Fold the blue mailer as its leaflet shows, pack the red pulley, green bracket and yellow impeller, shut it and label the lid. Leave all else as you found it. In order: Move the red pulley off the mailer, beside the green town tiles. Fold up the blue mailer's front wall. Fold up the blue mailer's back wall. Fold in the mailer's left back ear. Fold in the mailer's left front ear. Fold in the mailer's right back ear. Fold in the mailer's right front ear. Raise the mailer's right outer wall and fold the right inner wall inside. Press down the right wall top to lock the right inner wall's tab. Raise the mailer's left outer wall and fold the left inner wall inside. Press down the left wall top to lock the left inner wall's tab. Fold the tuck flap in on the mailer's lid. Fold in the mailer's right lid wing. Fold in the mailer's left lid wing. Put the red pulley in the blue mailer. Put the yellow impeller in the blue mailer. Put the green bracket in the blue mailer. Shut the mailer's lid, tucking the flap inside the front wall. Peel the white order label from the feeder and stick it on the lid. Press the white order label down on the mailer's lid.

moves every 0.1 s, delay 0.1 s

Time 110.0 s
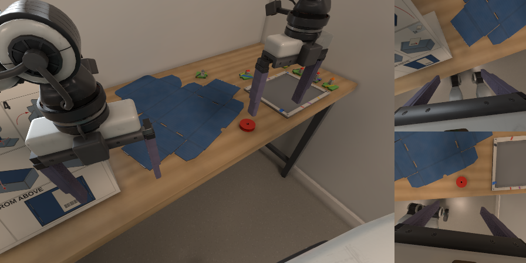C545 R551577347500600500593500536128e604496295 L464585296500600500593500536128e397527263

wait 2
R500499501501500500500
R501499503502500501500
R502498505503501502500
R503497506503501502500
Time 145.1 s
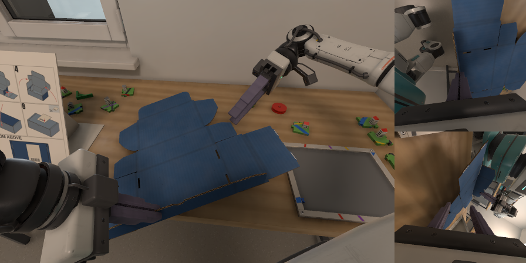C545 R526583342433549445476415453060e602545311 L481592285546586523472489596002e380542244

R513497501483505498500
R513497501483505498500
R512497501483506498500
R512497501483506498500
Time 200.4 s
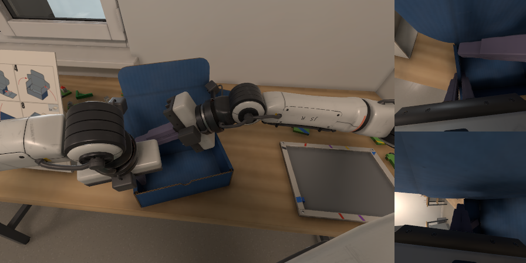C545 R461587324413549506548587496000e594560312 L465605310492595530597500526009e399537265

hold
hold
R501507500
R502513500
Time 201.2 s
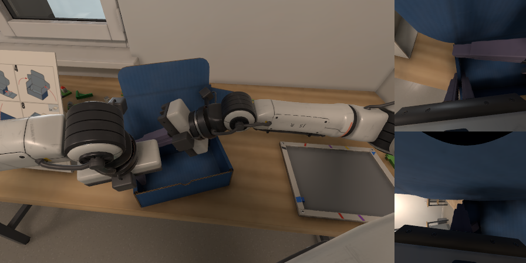C545 R461590325412546507546589497000e595562311 L465605310491595530597500526009e399537266

R507526502
R507530502 L500502500500501499508
R507530502
hold
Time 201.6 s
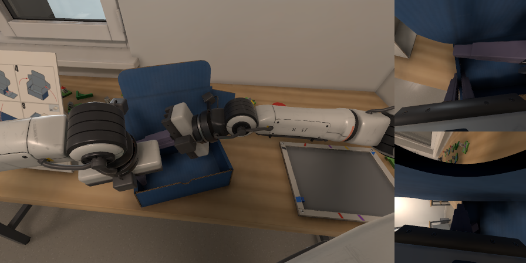C545 R461591325410542507542591498000e596563310 L465606310492595530597501525009e399537266

hold
hold
hold
hold
L500501501500500500500
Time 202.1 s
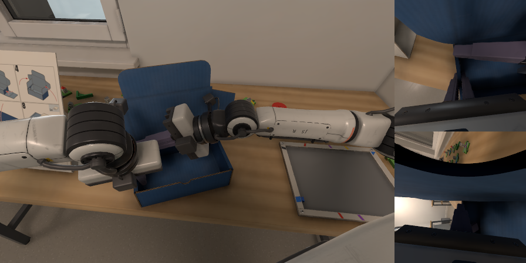C545 R461591325409541507541591498000e596563310 L465606310491595530597501525009e399537266

hold
hold
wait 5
R507508502 L500501501500500500526
R511489501 L500498500
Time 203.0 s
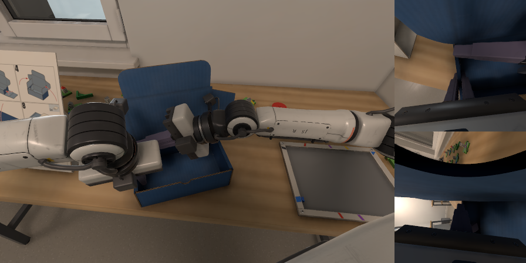C545 R461591325409542507542591497000e596563310 L465606310491595531597501525009e400537266

R524479499 L500484495499500499500
R535474495 L503467489
R542481494499500499500 L502460487
R542485495496502499530 L500464490500499499505
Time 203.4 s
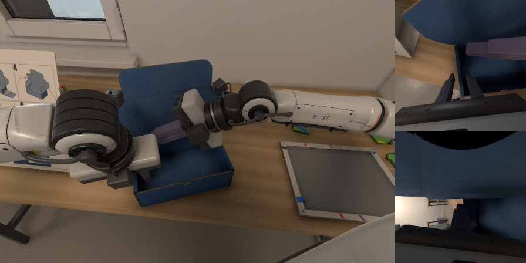C545 R473583324413548507548588496000e608554304 L466596307492595530597500525035e399531265

R534483496491504497500 L497477494497495496500
R524479498486506496500 L496490497495490492500
R518476500484508496500 L495498500494487490500
R516475502484508496500 L495500501493486489500
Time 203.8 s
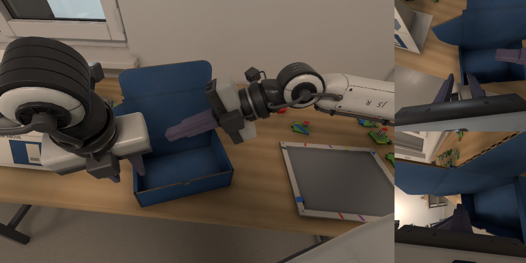C545 R488573322416554506551583475018e616546298 L464587304499597524592492538040e395530261

R515473503484508497500 L494500502494486489500
R514473504484508497500 L493500502494486489500
R513472505484508496500 L493500502494487489500
R512472506484508496500 L493500503494487490500
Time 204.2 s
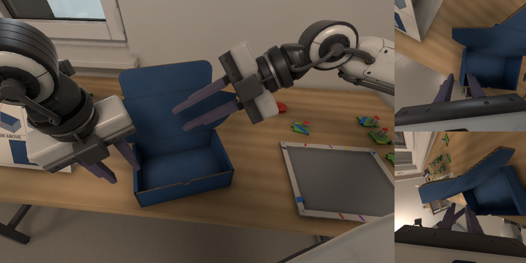C545 R493563324419558503550573453030e616542298 L462587305509598516582483555040e390533257

R511472507484508496500e494489508 L493500503494486490500
R511471509484508496500 L494500503494486489500
R510471511484508497500 L493499503494487489500
R509472513484508497500 L493499503494487489500
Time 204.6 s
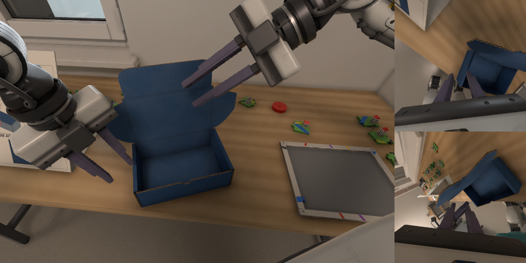C545 R499548328423563497546553429030e613537302 L458586306524597509563477574040e386537253

R509474516485508496500 L494499503494487489500
R508475519485508496500 L493500503494487489500
R505478523484508496500 L493499503493486490500
R503484528484508496500 L493499503493486490500
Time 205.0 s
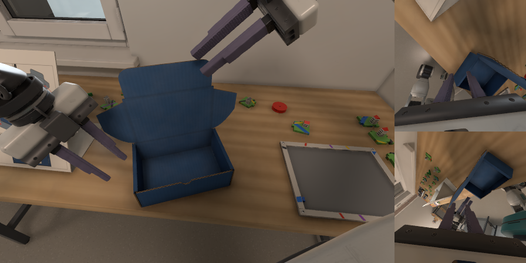C545 R502538334425566491540534415030e606533308 L456586307536593507546476586040e382541248

R500493531485508496500 L493499504494487489500
R496501532485508497500 L493499504494487489500
R491511528485508497500 L493498505494486489500
R487520521486508497500 L493498504494487489500
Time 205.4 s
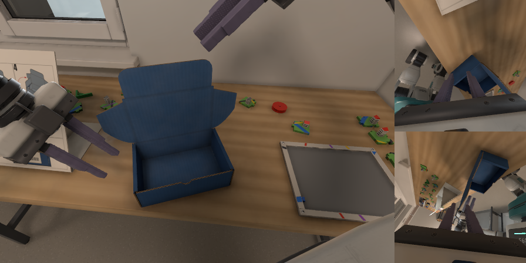C545 R502535348427567484531510405030e595531315 L453585309550587507523479595040e379544242

R482525506492505498500 L493498504494487489500
R481524494 L493498504494486490500
R488515492 L493498505494486490500
R496505497 L493498505494487489500
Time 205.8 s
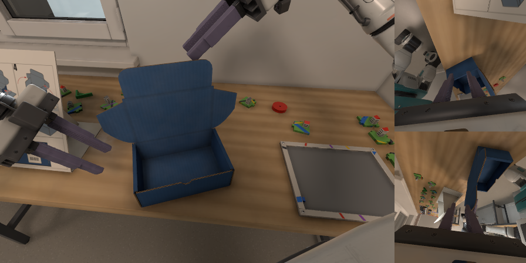C545 R494545349428567481526500403030e592534317 L450584311561578511500487599040e377547237

L494498506494487489500e495503487
L493498508494487490500
L491499516496490492500
L491499524497493494500
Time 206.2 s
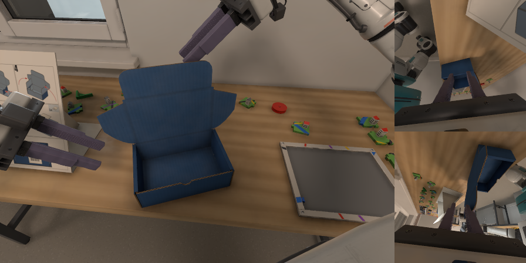C545 R494546349428567481525500403030e593535317 L446584314570569517480497598040e375550234

L500499530498496497500
L512500530
L528500524
L540500516
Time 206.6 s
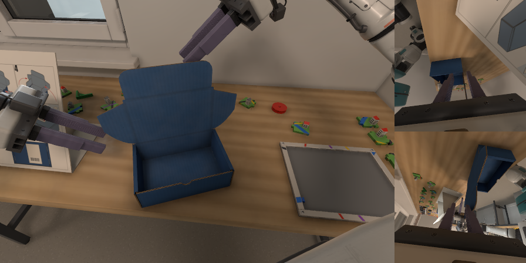C545 R494546349428567481525500403030e593535316 L449584327572567518475501597040e381550244

L546500513
L544500511
L527500507
hold
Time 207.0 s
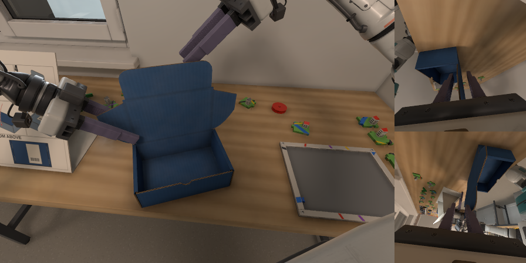C545 R494546349428567481526500403030e593535316 L467584332572567518475500597040e387551253

hold
L499500500501500500460
L500500500
hold
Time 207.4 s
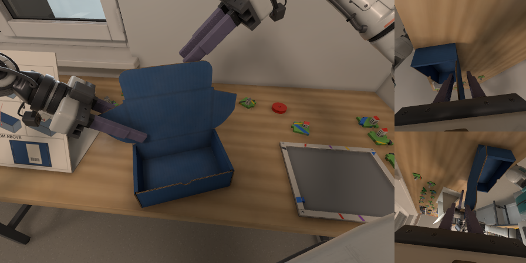C545 R494546349428567481526500403030e593535316 L468584332572567519475500597040e387551252

hold
hold
hold
hold
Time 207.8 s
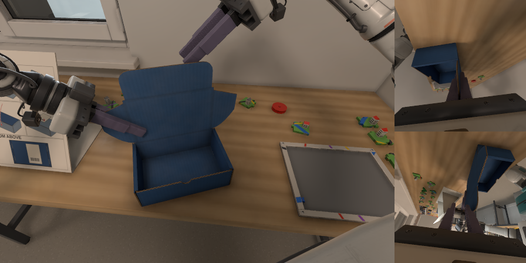C545 R494546349428567481526500403030e593535316 L468584332572567519475499597002e387551252

hold
R503502492500501500520
R506505484500501500536
R507510483
R505517485499500500540 L500500500
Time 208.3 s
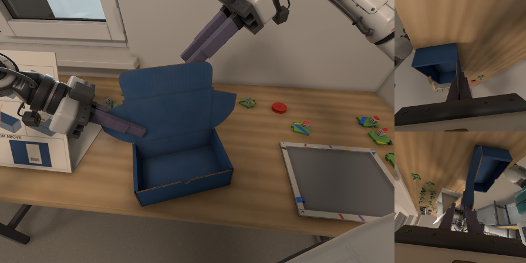C545 R495547345427566482524501403030e598536314 L468584332572567519475499597002e387551252

R503522488499499499500
R503527489
R503527491
R502525494
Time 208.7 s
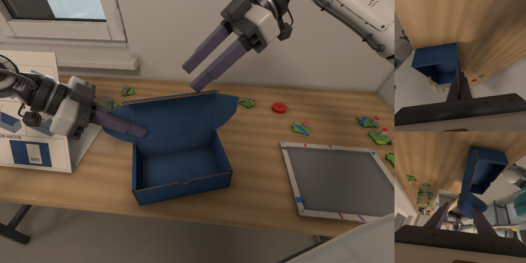C545 R497555340427566482524500403069e602540311 L468584332572567519476498597003e387551252

R501518497
R501507500501500499495
R504492504
R509480509501500499490e498490502
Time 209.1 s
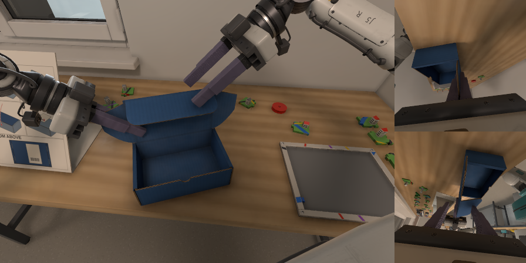C545 R498558339428566481525500403070e603541310 L468584332572567519475499597002e387551252

R518479513e501489500
R527484514500500500470e506493496
R533492516e510498493
R534500518e510499493
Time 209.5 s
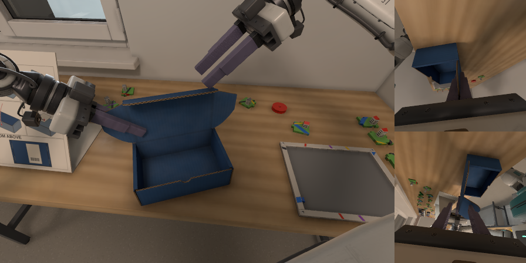C545 R507552344428567482524500403030e605537308 L468584332572567519475499597002e387551252

R529512523
R522523526
R511533519
R503538509
